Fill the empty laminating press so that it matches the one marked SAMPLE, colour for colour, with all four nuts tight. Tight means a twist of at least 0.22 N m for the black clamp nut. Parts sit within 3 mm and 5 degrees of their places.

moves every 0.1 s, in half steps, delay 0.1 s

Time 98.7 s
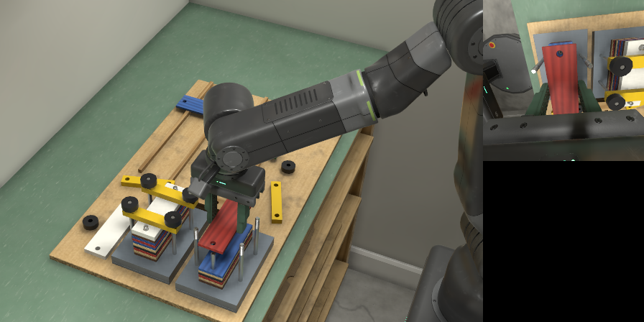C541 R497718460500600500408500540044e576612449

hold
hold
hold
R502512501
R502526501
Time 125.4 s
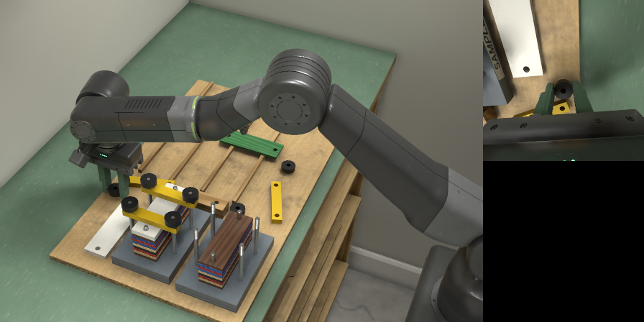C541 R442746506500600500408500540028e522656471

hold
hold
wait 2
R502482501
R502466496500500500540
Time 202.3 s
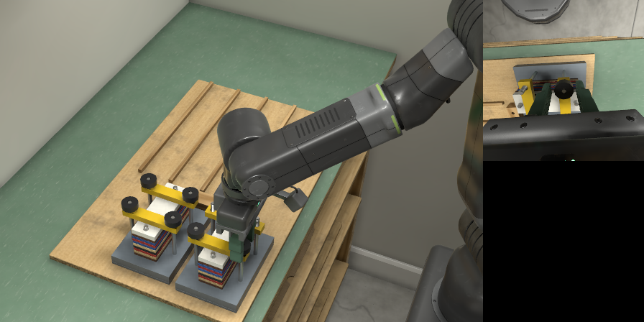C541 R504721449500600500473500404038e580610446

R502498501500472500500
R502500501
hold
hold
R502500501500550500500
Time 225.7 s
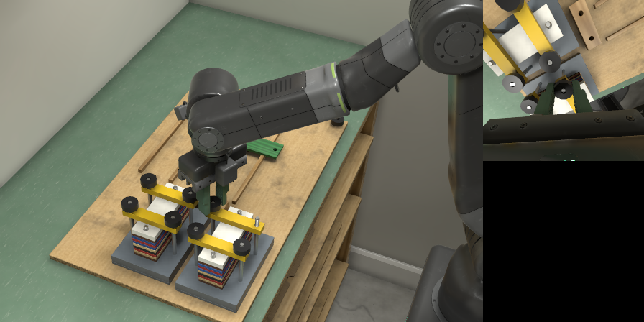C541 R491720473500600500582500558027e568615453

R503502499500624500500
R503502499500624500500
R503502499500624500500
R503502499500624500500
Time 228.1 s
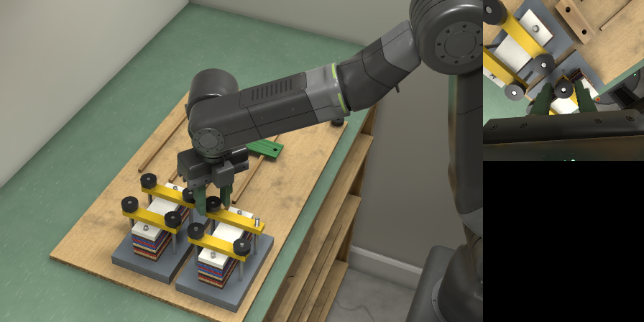C541 R491720472500600500574500568036e569615453

R502500501500378500500
R503498499500376500500
R503498499500376500500
R503498499500378500500
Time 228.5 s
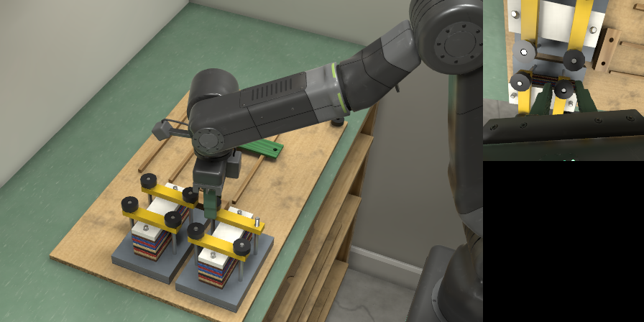C541 R491720472500600500492500600036e569615453

R502500501500378500500
R502500501500378500500
R502498501500378500500
R503498499500378500500
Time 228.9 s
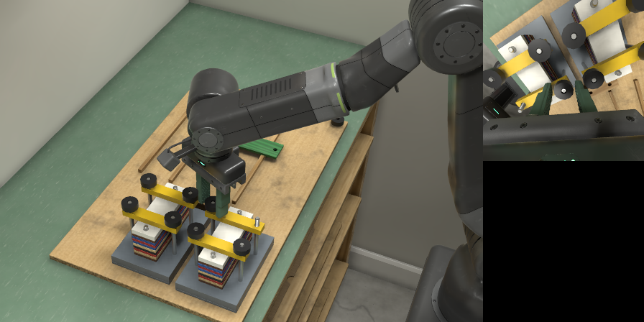C541 R491720472500600500417500556036e568615453

R503498499502378501500
R502498501502378501500
R502498501500378500500
R502500501500378500500
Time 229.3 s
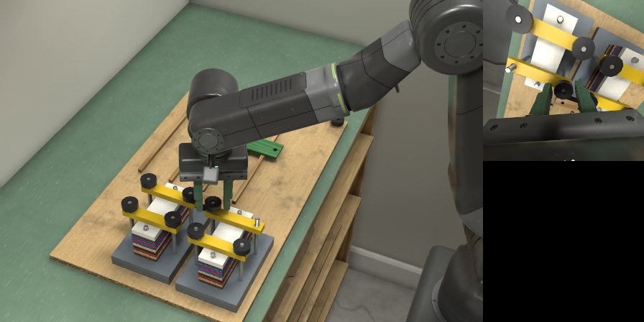C541 R491720472500600500402500481036e569615453

R503500499500376500500
R503498499500376500500
R502498501500386500481
R502498501500428500500
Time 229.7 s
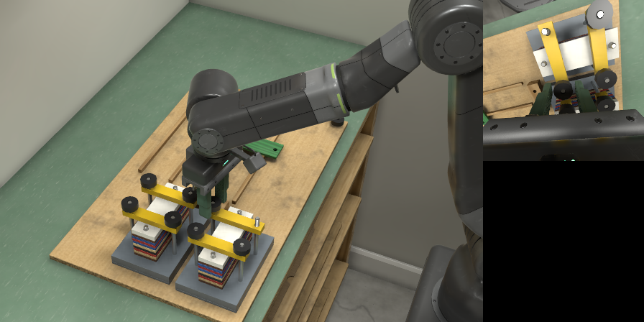C541 R491720472500600500462500407036e568615453

hold
R503498499499496502500
hold
hold
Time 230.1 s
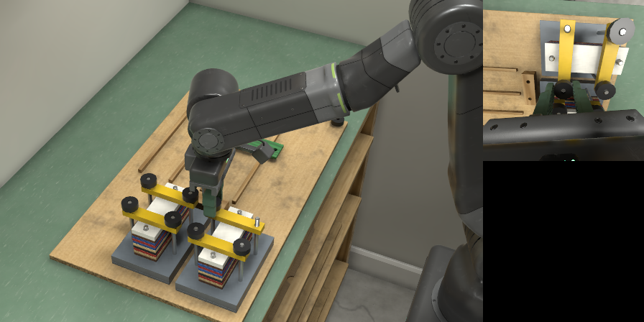C541 R491720472500600500474500404029e569615453

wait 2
R503498499500550500500
R503498499500600500500
R503498499500620500500
R503498499500622500500
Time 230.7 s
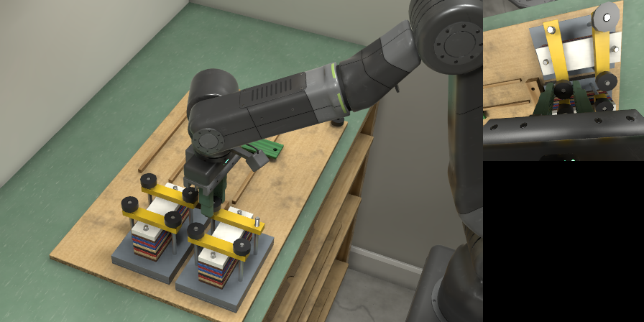C541 R491720472500600500433500426029e568615453

R503498499500622500500
R503498499500622500500
R503498499500624500500
R503498499500624500500
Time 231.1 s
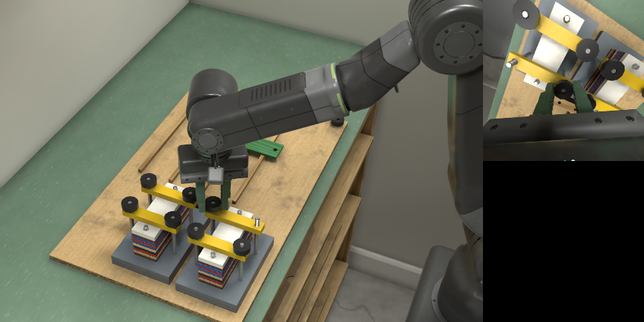C541 R491720472500600500400500494029e568615453

R503498499500622500500
R503498499500622500500
R503498499500622500500
R503498499500622500500
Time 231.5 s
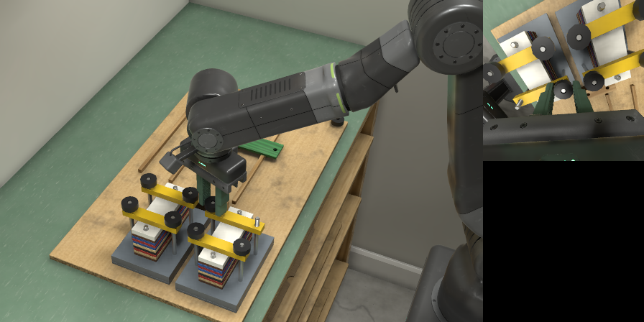C541 R491720472500600500434500575029e568615453

R503498499500622500500
R503498499500624500500
R503498499500624500500
R503498499500622500500
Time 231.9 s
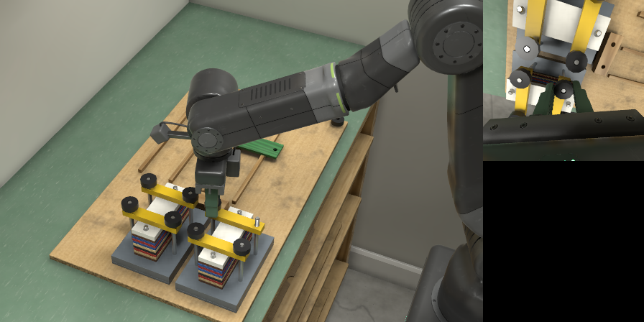C541 R491720472500600500517500598029e568615453

R503498499500622500500
R503498499500622500500
R503498499500622500500
R503498499500622500500
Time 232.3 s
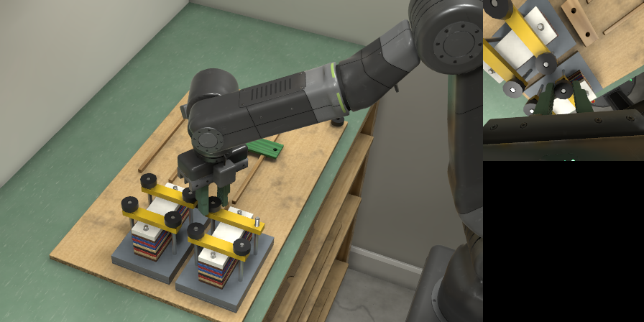C541 R491721473500600500588500548029e568615453

R503498499500624500500
R503498499500624500500
R503498499500622500500
R503498499500622500500
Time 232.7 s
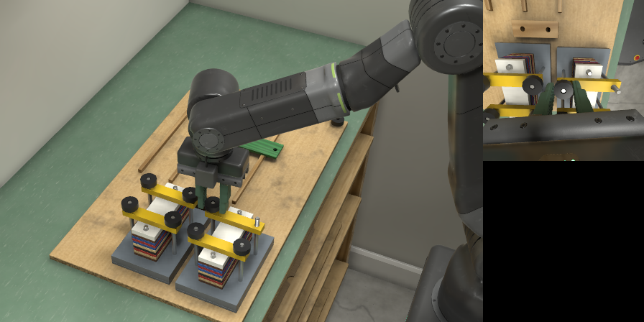C541 R491721473500600500587500450029e569615453

R503498499500622500500
R503498499500614500510
R503498499500574500507
hold
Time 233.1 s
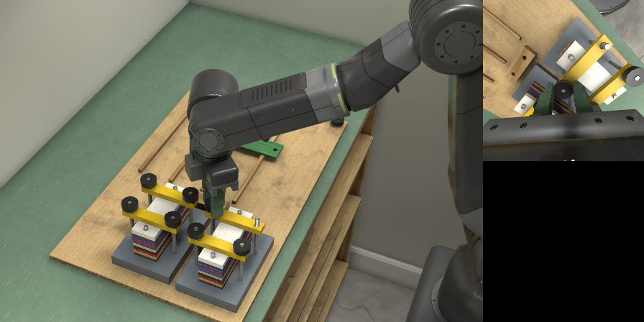C541 R491721473500600500529500404029e568615453

hold
R503498499500492500500
R502500501500450500500
R502500501500404500500
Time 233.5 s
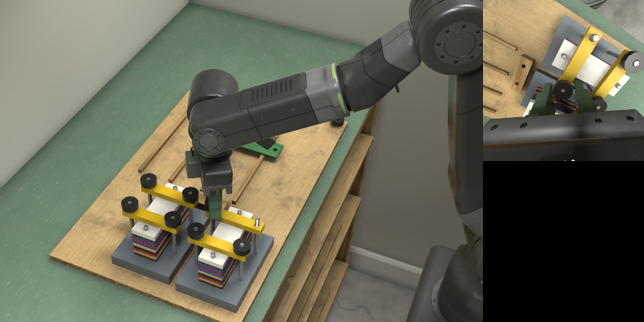C541 R491720472500600500523500403036e568615453

R502498501500382500500
R503498499500378500500
R503498499500378500500
R502498501500378500500
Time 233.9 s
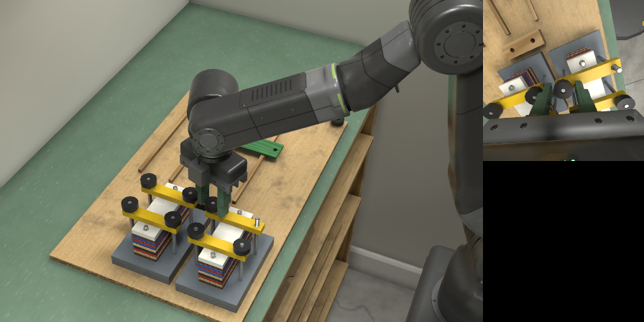C541 R491721472500600500588500453036e568615453

R502498501500378500500
R502500501500378500500
R503500499500378500500
R503498499500378500500
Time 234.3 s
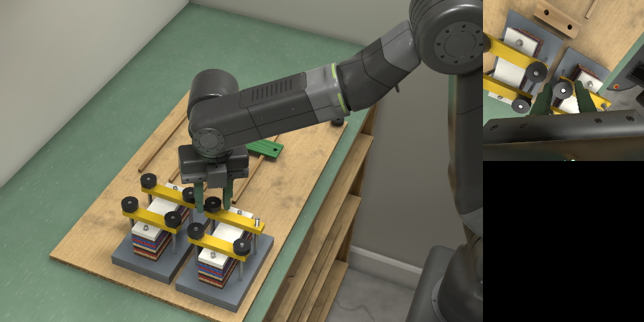C541 R491721472500600500592500540036e568615453

R503498499500376500500
R502498501500376500500
R502500501500378500500
R502498501500378500500
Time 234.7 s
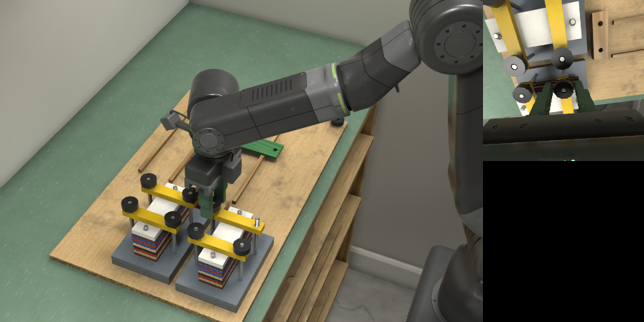C541 R491721472500600500526500597036e568615453

R503498499500378500500
R503498499500378500500
R502498501502378501500
R502498501502378501500
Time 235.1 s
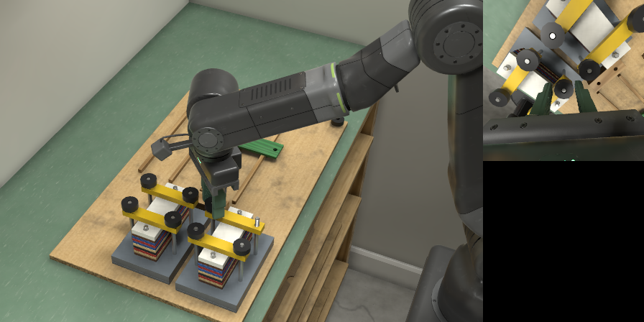C541 R491721472500600500441500580036e568615453

R503498499500378500500
R503500499500378500500
R502500501500376500500
R502498501500376500500
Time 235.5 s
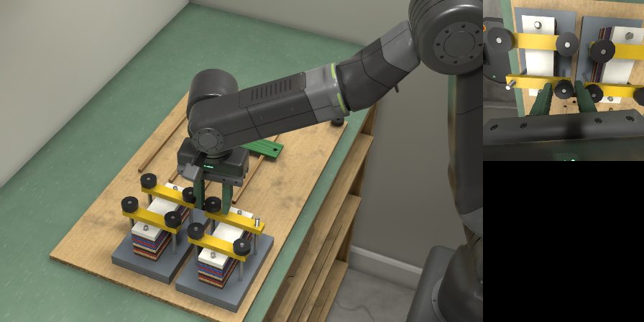C541 R491721472500600500400500504036e568615453

R502498501500378500500
R503498499500378500500
R503498499500378500500
R502498501499386502481
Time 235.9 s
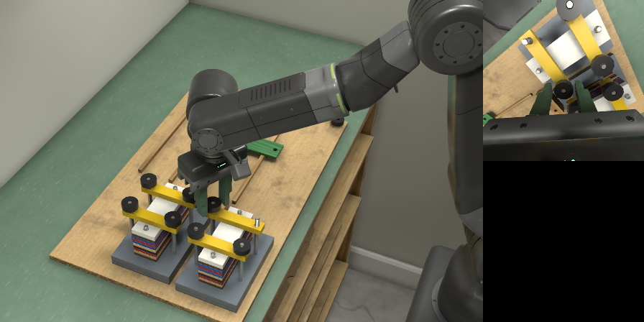C541 R491721472500600500435501424036e568615453

R502500501499428502500
R502500501500472500500
hold
R503498499
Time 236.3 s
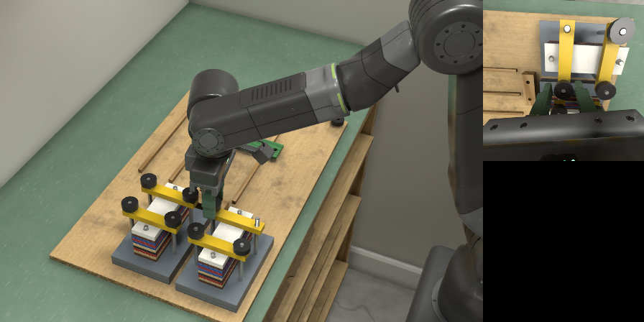C541 R491721472500600500474500404036e568615453

hold
hold
hold
R503498499500550500500
R503498499500600500500
